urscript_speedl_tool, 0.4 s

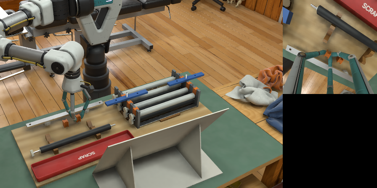R -227 921 1114, -1 100 0, -85 0 -52, 10, tips 0 -21 201, 4 4 199, -5 4 199. Base. Camera 958, 2 58 81, 100 -4 0

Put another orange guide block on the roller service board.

speedl(in_tool([-0.001, 0.000, 0.007, 0.00, 0.00, 0.00]), a=5)
rq_move(255)
set_thumb([0.000, 0.000, 0.000])
set_index([0.000, 0.000, 0.000])
set_middle([0.000, 0.000, 0.000])
set_base([0.000, 0.000, 0.000])
